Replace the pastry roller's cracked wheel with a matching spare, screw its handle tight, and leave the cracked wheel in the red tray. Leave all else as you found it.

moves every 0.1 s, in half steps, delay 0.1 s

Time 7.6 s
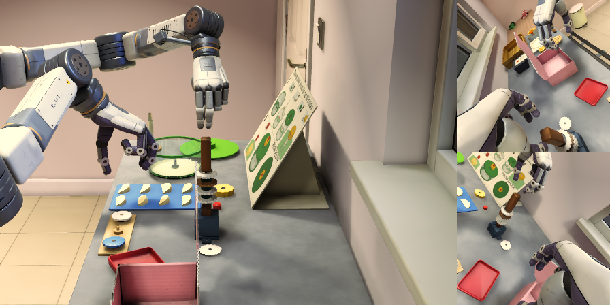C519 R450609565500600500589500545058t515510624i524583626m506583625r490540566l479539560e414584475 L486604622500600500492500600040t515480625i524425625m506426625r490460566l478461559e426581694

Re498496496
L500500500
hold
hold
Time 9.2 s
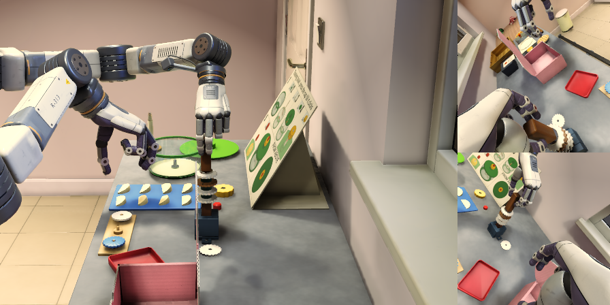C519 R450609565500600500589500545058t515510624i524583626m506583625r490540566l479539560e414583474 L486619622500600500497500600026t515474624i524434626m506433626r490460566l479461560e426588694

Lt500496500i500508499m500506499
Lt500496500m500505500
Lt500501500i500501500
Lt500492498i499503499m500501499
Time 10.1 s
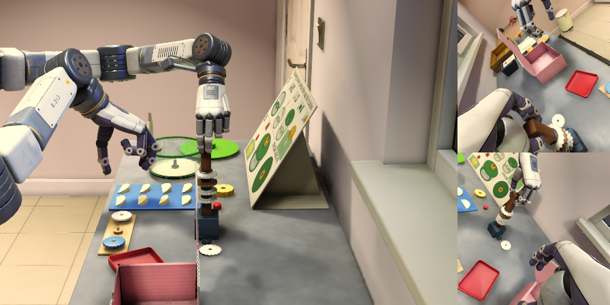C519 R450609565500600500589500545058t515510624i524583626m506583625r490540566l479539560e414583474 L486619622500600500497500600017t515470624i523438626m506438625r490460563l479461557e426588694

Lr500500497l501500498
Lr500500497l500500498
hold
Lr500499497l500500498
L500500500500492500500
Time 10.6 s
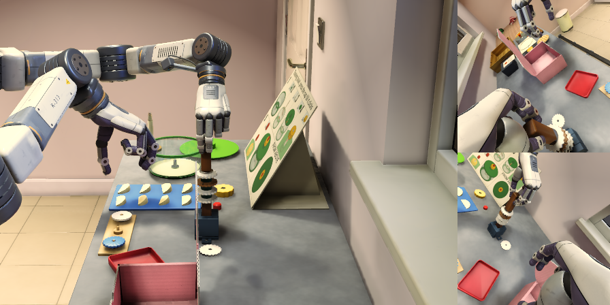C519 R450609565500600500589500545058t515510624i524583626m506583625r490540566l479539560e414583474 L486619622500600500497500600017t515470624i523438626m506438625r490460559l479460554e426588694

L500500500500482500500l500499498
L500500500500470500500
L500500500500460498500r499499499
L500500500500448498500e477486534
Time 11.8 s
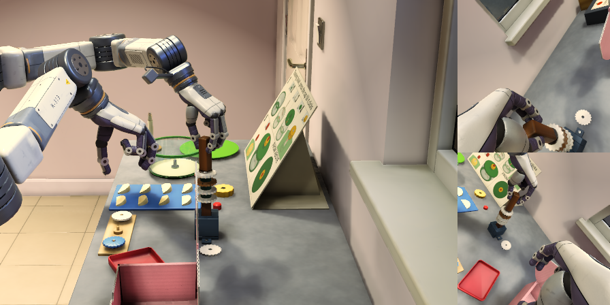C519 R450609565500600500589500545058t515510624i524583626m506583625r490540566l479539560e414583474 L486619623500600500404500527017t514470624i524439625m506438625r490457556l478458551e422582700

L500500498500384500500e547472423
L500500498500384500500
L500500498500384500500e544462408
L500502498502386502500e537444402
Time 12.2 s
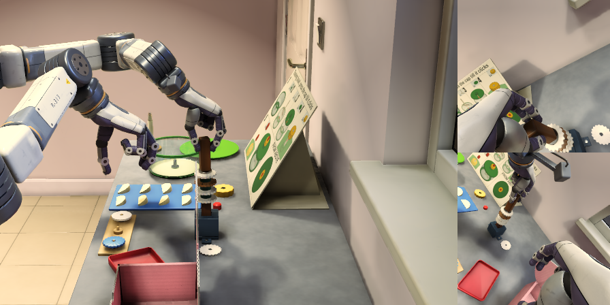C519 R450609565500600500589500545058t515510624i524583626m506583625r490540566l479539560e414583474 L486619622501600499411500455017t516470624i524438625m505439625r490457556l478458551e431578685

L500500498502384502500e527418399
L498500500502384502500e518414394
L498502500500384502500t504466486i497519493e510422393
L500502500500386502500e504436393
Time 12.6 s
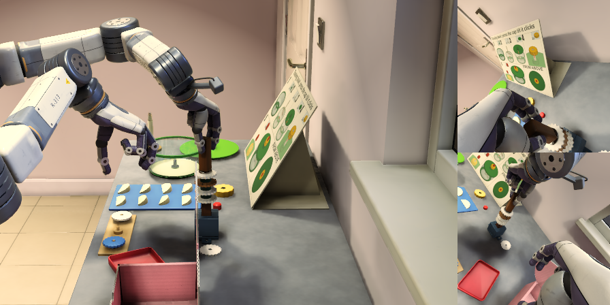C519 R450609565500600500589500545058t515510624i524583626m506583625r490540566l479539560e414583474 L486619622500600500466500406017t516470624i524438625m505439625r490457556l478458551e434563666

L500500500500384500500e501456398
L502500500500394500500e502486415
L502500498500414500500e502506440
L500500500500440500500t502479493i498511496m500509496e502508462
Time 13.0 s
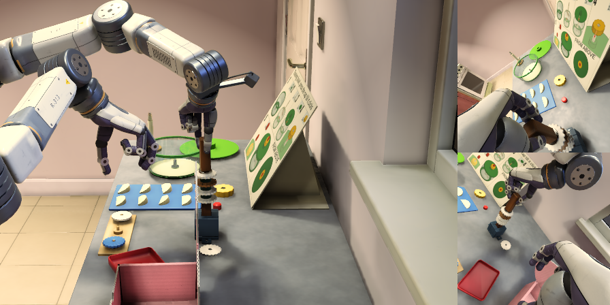C519 R450609565500600500589500545058t515510624i524583626m506583625r490540566l479539560e414583474 L486619622500600500537500407017t516471624i525439626m505439625r490457556l478458551e435558650

Lt500496499i500502499m500502499
L498500500500500500500t500502500i500498500m500498500
L500500498500530500500t500503500i500496500m500496500
L500500500500558500500t500506500i500491500m500492500r500501501l500501501
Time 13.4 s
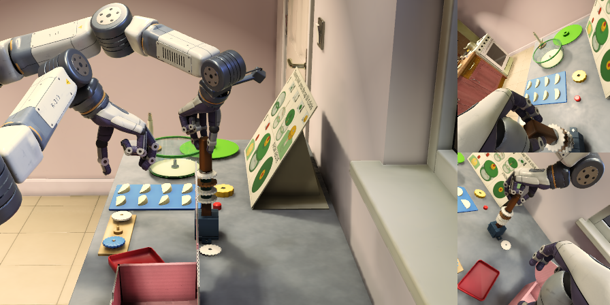C519 R450609565500600500589500545058t515510624i524583626m506583625r490540566l479539560e414583474 L486619622500600500551500414021t516473625i525437626m505437625r490457556l478458551e435557648

L500500500500588500500t499509499i500488499m500489500r500500503e484454540
L500500502500608500500t499506500i499492500m501493501r500501505l501502505
L498500500500618500500t500502500i499497500m501497500r500503505l501501504
L498498500500618502500m501500500r500502506l501501506e473460579
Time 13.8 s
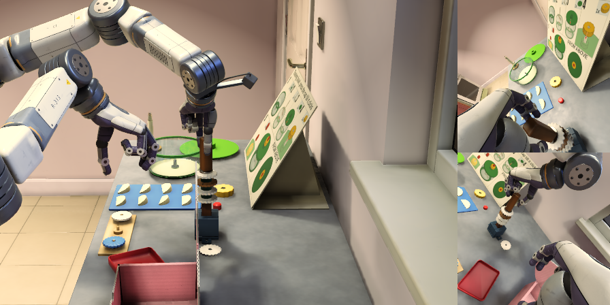C519 R450609565500600500589500545058t515510624i524583626m506583625r490540566l479539560e413583474 L487619622501600500495500400039t515480624i524426625m506427625r490458560l478460553e431549658

L500498500500618500500t500499500r500500503
L500500500500618500500i500501500r500500503l500501504e466474591
L500502500500620500500r500500502l500500502
L500500500500620500500l500500501
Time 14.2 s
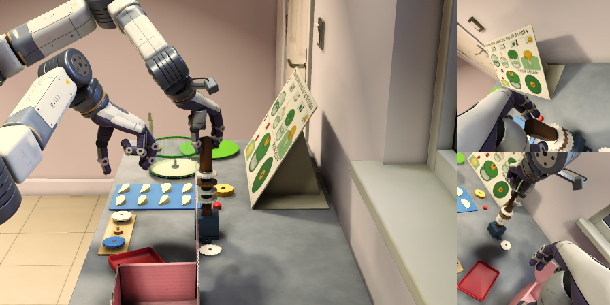C519 R450609565500600500589500545058t515510624i524583626m506583625r490540566l479539560e413583474 L486619622500600500426500433037t515479624i524427625m506427625r490459564l479461559e425544675

L500500502500618500500e461518604
L500500502500616500500
L500500502500608500500
L500502500498604500500e474540569
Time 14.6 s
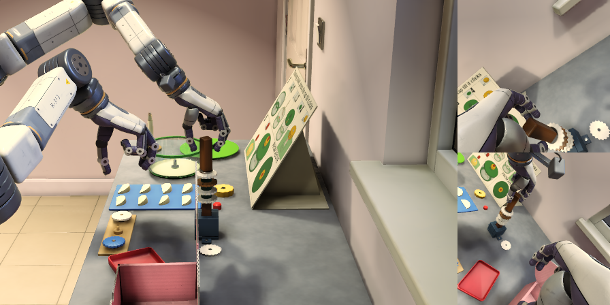C519 R450609565500600500589500545058t515510624i524583626m506583625r490540566l479539560e413583474 L486618622500600501400500504037t515479624i524427625m506427625r490459566l478461559e418549694

L502502502498594500500
L502500502498590500500
L502500500500586502500e505574530
L502500500500590502500e516594519
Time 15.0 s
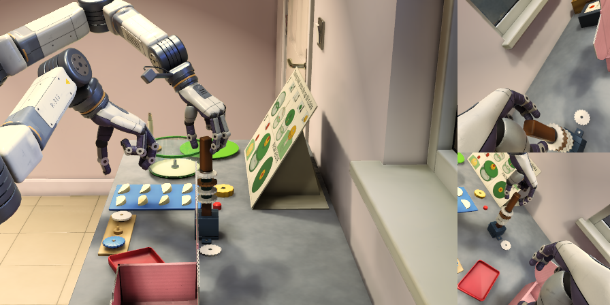C519 R450609565500600500589500545058t515510624i524583626m506583625r490540566l479539560e413583474 L486618622500600500421500561037t515479624i524427625m506427625r490459566l478461559e417558702

L502502502500594500500
L502502502500600500500
L500502500500608500500
L500500498500614500500e554538429
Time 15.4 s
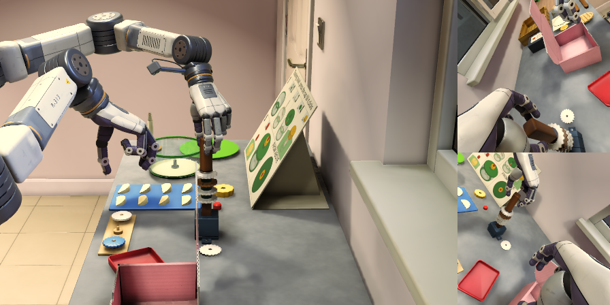C519 R450609565500600500589500545058t515510624i524583626m506583625r490540566l479539560e414583474 L486619623500600501471499596037t515479624i524427625m506427625r490459566l478461559e422573699

L500500498500618500500
L502500498500620500500
L500502500500622500500e554504372
L500502500502610500500t500495500i500505500m500505500
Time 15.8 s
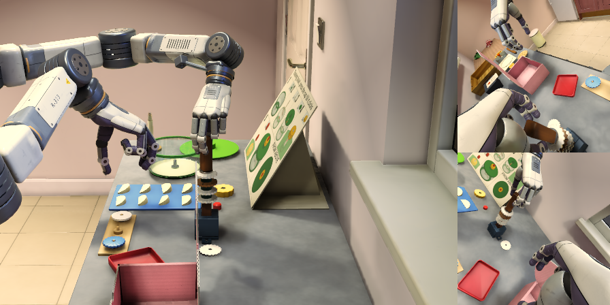C519 R450609565500600500589500545058t515510624i524583626m506583625r490540566l479539560e414583474 L486619622500600499546500589037t515479624i524427625m506427625r490459566l478461559e433577680

L500498500502588500500
L500498500504558500500
L500500502504528500500t500496500i500502500
L500500502t501489497i499506498m500505498r500500498l501500498
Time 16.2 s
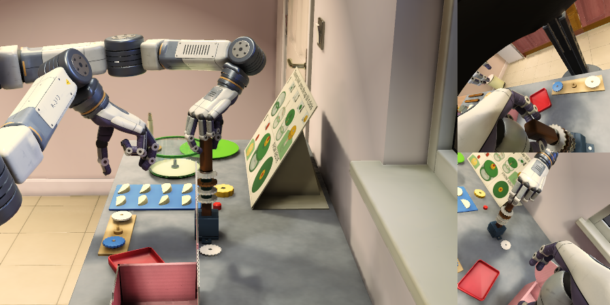C519 R450609565500600500589500545058t515510624i524583626m506583625r490540566l479539560e414583474 L486619622500600499584501554028t515475624i524432625m506432625r490459566l478461559e437576665

Lt500497499i500502499m500502499r500501500l501500500
L500500500500500500500t501490497i499506498m500506498r500500499l500500499
Lt502480493i499511497m499511496r500500497l500500498
Lt503470487i498516495m499515494
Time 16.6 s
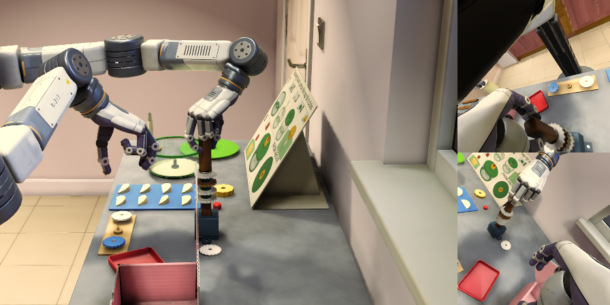C519 R450609565500600500589500545058t515510624i524583626m506583625r490540566l479539560e414583474 L486619622500600500585500553020t516470623i523435624m506435624r490460565l479461558e437576664

Lt503471488l501499497
Lt503471488r500500497
Li498515495l501499498
Lr500500497l500500498
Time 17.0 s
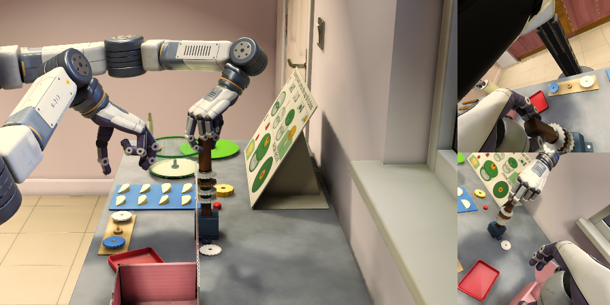C519 R450609565500600500589500545058t515510624i524583626m506583625r490540566l479539560e414583474 L486619622500600500585500553017t516468623i524436624m506436624r490459560l479460555e437576664

Lr500499497l500500498
hold
L500500500500496500500t502473489m500513495l500499498
L500500500500478498500t502476491i498513496m500512496r499499498
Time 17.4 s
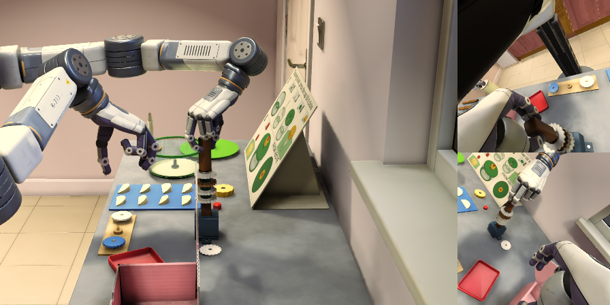C519 R450609565500600500589500545058t515510624i524583626m506583625r490540566l479539560e414583474 L486619622500600500585500553017t516469623i524436624m506436624r490459558l479459553e437576664

L500500502500454498500t501478492i498512497m500510496e489498559
L500500504500422500500t502479493i498510497m499510496r499499499l500499499
L500500504500398500500t502480493i499510497m499509496r500499499e459498618
L500500502500382500500t502481493i499509497
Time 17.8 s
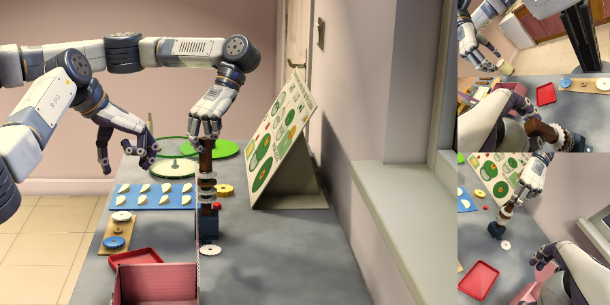C519 R450609565500600500589500545058t515510624i524583626m506583625r490540566l479539560e413583474 L486619622500600501554499584018t515469623i523437625m506436624r490458556l478458551e433576680

L500500500500378498500t502481494m500508497
L500500500498378498500t502482494e441478602
L500500500498382498500
L498500500498392498500i499508498e451438555
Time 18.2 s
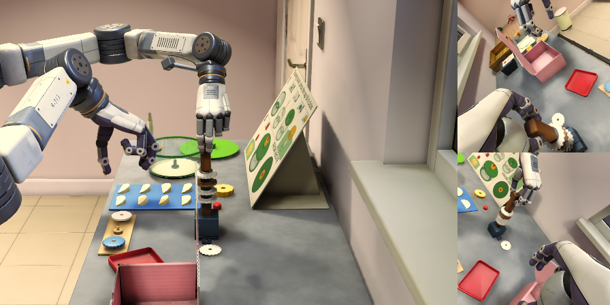C519 R450609565500600500589500545058t515510624i524583626m506583625r490540566l479539560e413583474 L487619623500600501478499598018t515470623i523437625m506436624r490457556l478458551e422573699

L498500498498402498500
L500500498498410498500
L500500498498412500500e483430494
L500500500500412500500
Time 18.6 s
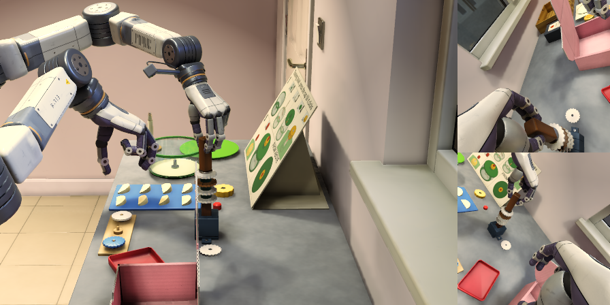C519 R450609565500600500589500545058t515510624i524583626m506583625r490540566l479539560e413583474 L486619622500600500426500567018t515469623i523437625m506436624r490457556l478458551e417560702

L500500500500408500500e508464473
L500500500500400500500e521490466
L502500500500392500500
L502500500500386500500
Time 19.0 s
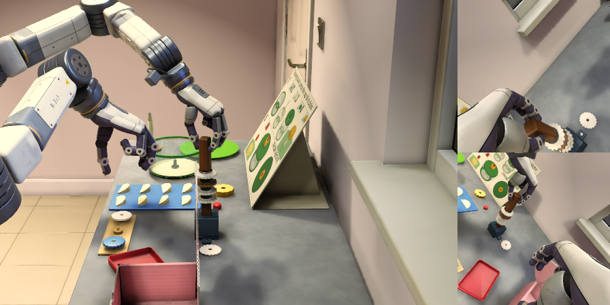C519 R450609565500600500589500545058t515510624i524583626m506583625r490540566l479539560e414583474 L486618623500600500401500511018t515469623i524437625m506436624r490457556l478458551e419555696

L502500498500380500500e543472406
L500500498500378500500
L500500498502376500500e542484388
L500500498502378502500e538492386
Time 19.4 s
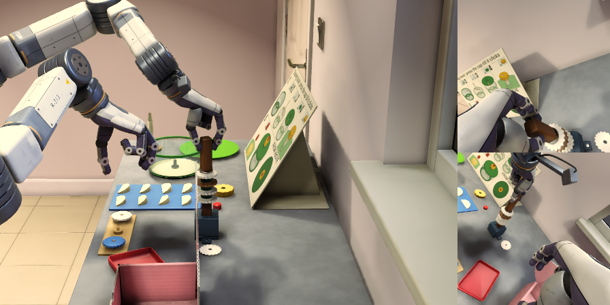C519 R450609565500600500589500545058t515510624i524583626m506583625r490540566l479539560e414583474 L487618623501600499422500438018t515469623i524437625m506436624r490457556l478458551e427551679

L500500498500376502500t503483494
L498500498500378502500e529522403
L498500498498378502500
L498500498498378502500e522536418
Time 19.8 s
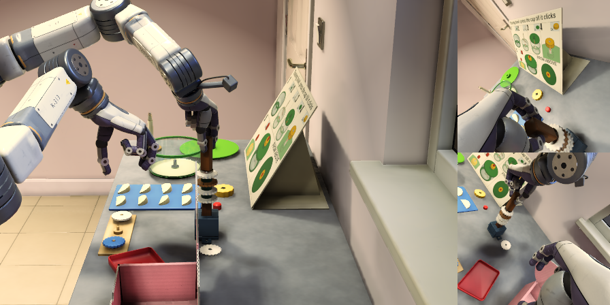C519 R450609565500600500589500545058t515510624i524583626m506583625r490540566l479539560e414583474 L487618623501600500490500400018t515469623i524437625m506436624r490457556l478458551e433554660

L498500498498384502500e515530426
L498500498500406502500e508518437
L500500500500434500500t502489497i499506498m500505498e504510455
L500500500500466500500t500497500i500501500m500501500
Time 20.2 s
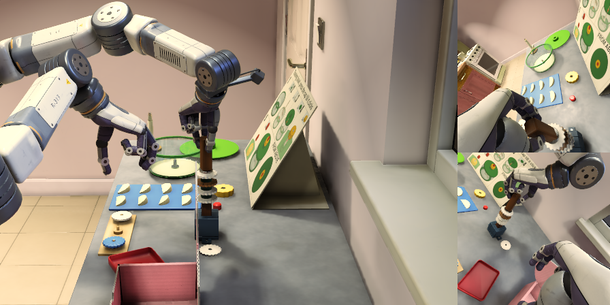C519 R450609565500600500589500545058t515510624i524583626m506583625r490540566l479539560e414583474 L486618622500600500552500414018t516470623i524437625m507436624r490457556l478458551e435558648

L500500500500496500500t500502500i500498500m500498500
L500500500500528500500t500503500i500496500m500496500
L500500500500554500500t500506500i500493500m500493500r500500501l500500501
L500500500500584500500t500508500i500492500m500493500r500500503l501502503e483452536
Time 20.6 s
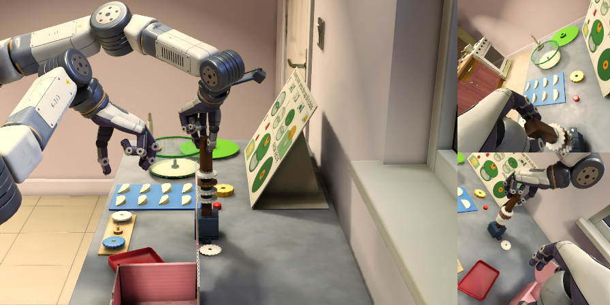C519 R450609565500600500589500545058t515510624i524583626m506583625r490540566l479539560e413583474 L487618622500600500542500409026t515473624i524433625m507432625r490457556l478458551e434556649

L500500500500606500500t500506500i500495500r500503505l501503504
L498500502500618500500r500502506l500501503
L498500500500620500500r500501503l500501502
L500498500500622500500t500501501m500500501r500500502l500500502e475482599
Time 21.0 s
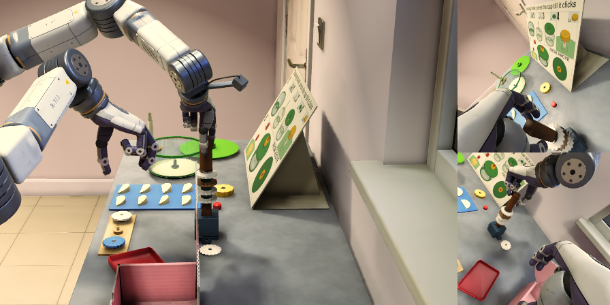C519 R450609565500600500589500545058t515510624i524583626m506583625r490540566l479539560e413583474 L486618622501600500471500404037t515479624i524428625m507427625r490460562l478460555e430547661

L500500500500620500500r500500502
L500500500500620500500l500500502
R500500500 L498500500500620500500r500500502e462504606
L498500500500620500500r500500502l500500502
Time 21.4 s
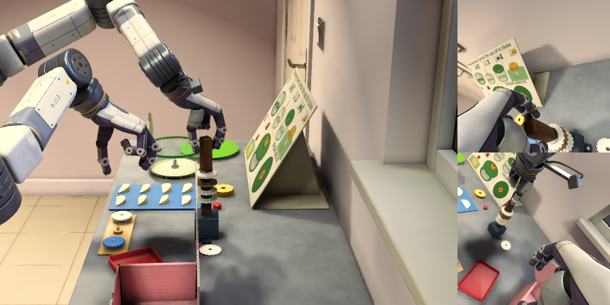C519 R450609565500600500589500545058t515510624i524583626m506583625r490540566l479539560e413583474 L486618622500600500411500454038t515480625i524428625m507427626r490460564l478461557e424547681

L500500502500618500500r500500502
L500500502500610500500r500500502e466534584
L502502502500604500500l501500501
L502502500500596500500
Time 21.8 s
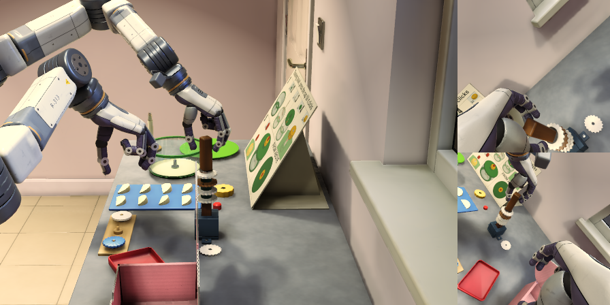C519 R450609565500600500589500545058t515510624i524583626m506583625r490540566l479539560e413583474 L486618622501600501403500526037t515480625i524428625m507427626r490460566l478461559e418552697

L502502500498590502500
L502500502498586502500
L502500502500586500500
L502502502500590500500
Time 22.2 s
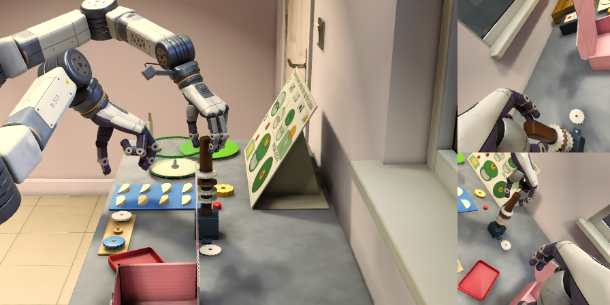C519 R450609565500600500589500545058t515510624i524583626m506583625r490540566l479539560e413583474 L486618622500600500433500574037t515480625i524428625m507427626r490460566l479461559e417562702

L500502500500594500500
L500502500500602500500
L500500500500610500500e547544441
L500500498500618500500
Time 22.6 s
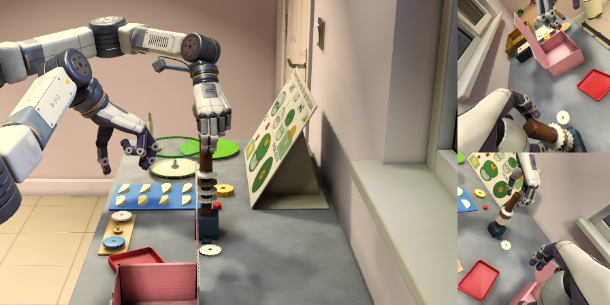C519 R450609565500600500589500545058t515510624i524583626m506583625r490540566l479539560e413583474 L486618623500600500492500600037t515480625i524428625m507427626r490460566l479461559e424573697

L500500498500620500500
L500502498502622500500e557506376
L500500500502616500500t500494500i500504501m500506500
L500500498502596500500
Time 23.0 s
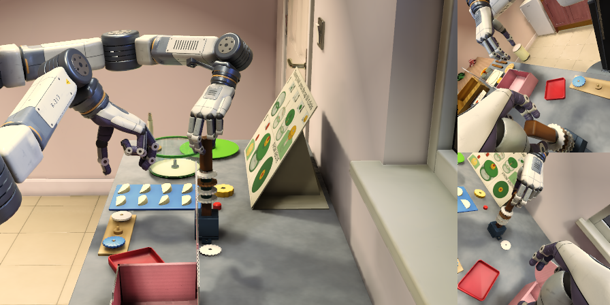C519 R450609565500600500589500545058t515510624i524583626m506583625r490540566l479539560e413583474 L486618622500600499564500577036t515479625i524428625m507428626r490460566l479461559e434576676

L500500500502570500500i500505500
L500500500502538500500t500495499i500503499m500503499r500500499
Lt500499500m499500500r499500500
Lr499500500
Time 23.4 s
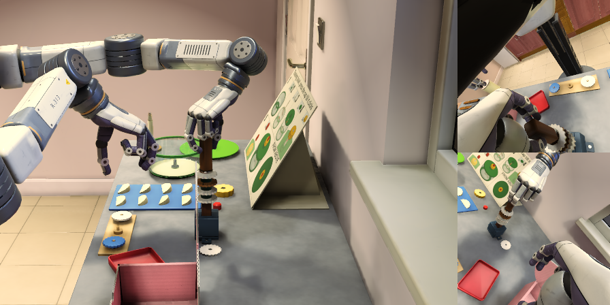C519 R450609565500600500589500545058t515510624i524583626m506583625r490540566l479539560e413583474 L486618622500600499585501552025t516473624i524433625m506434625r490460566l479461559e437576664

Lt499496500i500504500m500505500r500500501
Lr501500500
Lt500495500
Lt500500499i500504500m500500499
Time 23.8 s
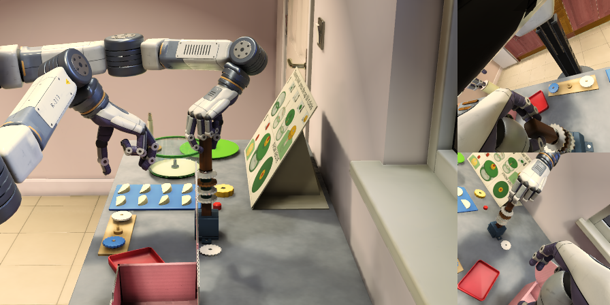C519 R450609565500600500589500545058t515510624i524583626m506583625r490540566l479539560e413583474 L486618622500600500585500552021t515472625i524437625m506436625r491460566l479461559e437576664

Lt501493498i500502500m500503499
Lt501484495i499505498m499507497r500500497l500500498
Lt502476493i498508497m499511496
Lt502478493i498509497l501500497
Lr499500497
Ll501499498
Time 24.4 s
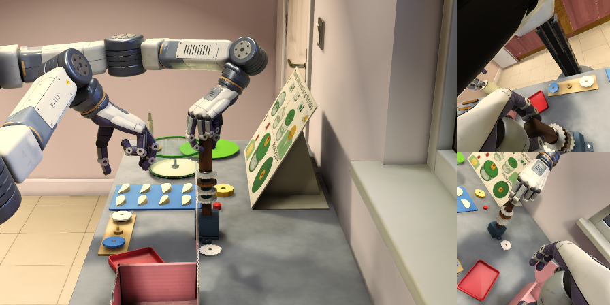C519 R450609565500600500589500545058t515510624i524583626m506583625r490540566l479539560e413583474 L486618622500600500585500552018t515470624i523437625m506437625r491460563l479461557e437576664

Li499510497r500500497l500500498
hold
Lr500499497l500500498
hold
L500500502500484500500
L500500502502462500500r500499498l500499498e490498545
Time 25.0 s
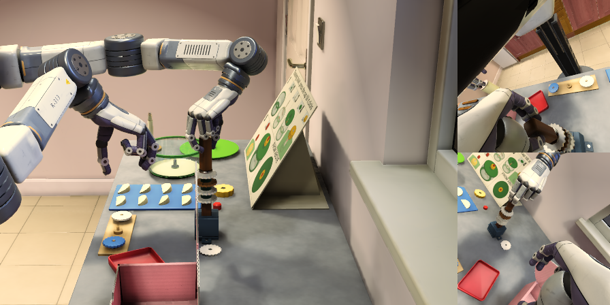C519 R450609565500600500589500545058t515510624i524583626m506583625r490540566l479539560e413583474 L486618622500600500585500553018t515470624i523437625m506437625r490459559l479460553e437576665

L500500502500430500500
L500500502500402500500e464498614
L500500502498386498500t501480493r500499498l500499499
L500500502500380498500e443488622
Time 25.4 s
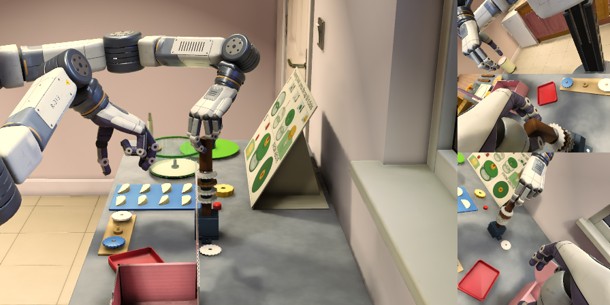C519 R450609565500600500589500545058t515510624i524583626m506583625r490540566l479539560e413583474 L487618622500600501550499587018t515470624i523437625m506437625r490458557l478459552e431575684

L498500500498380498500
L500500500498380500500e442462586
L500500500498388498500e447442561
L500500500498398498500
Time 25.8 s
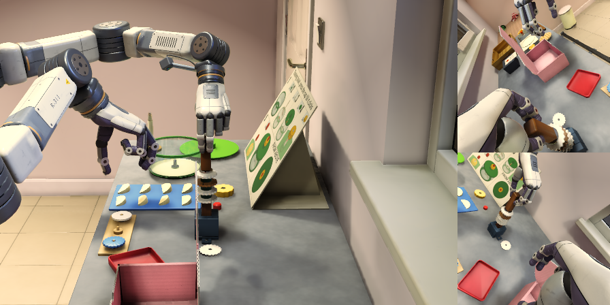C519 R450609565500600500589500545058t515510624i524583626m506583625r490540566l479539560e413583474 L487618623500600501475499597018t514470624i523437625m506437625r490458556l478458551e421569700

L498500500500408498500e467424515
L500500500500412500500
L500500500500412500500
L500500498500412500500e502454474
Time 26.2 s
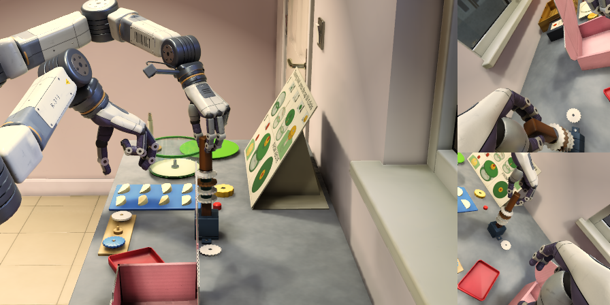C519 R450609565500600500589500545058t515510624i524583626m506583625r490540566l479539560e413583474 L486618623500600501424500565018t514470624i523437625m506437625r490458556l478458551e416556701

L500500500500404500500e515480468
L500500498500398500500
L502500500500390500500
L500500498500384500500
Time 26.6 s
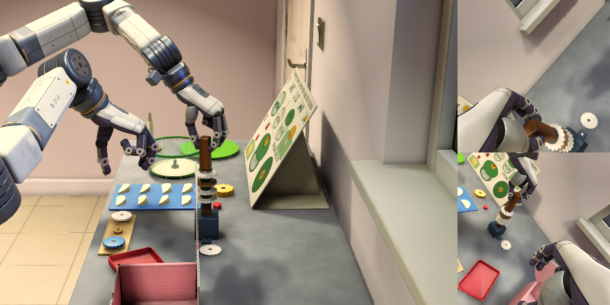C519 R450609565500600500589500545058t515510624i524583626m506583625r490540566l479539560e413583474 L486618623500600500400500508018t514470624i523437625m506437625r490458556l478458551e420551693

L500500498500380500500e543478400
L500500498500376500500
L500500500502376500500e540494388
L500500500500376502500
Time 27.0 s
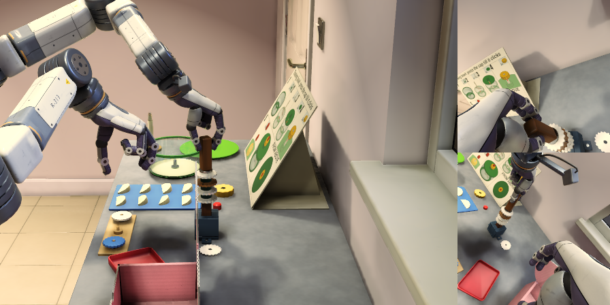C519 R450609565500600500589500545058t515510624i524583626m506583625r490540566l479539560e413583474 L487618623501600499423500436018t514470624i523437625m506437625r490458556l478458551e428549674

L498500498500378502500e530512395
L498500498500378502500
L498500498500378500500e524534413
L500500500500380500500
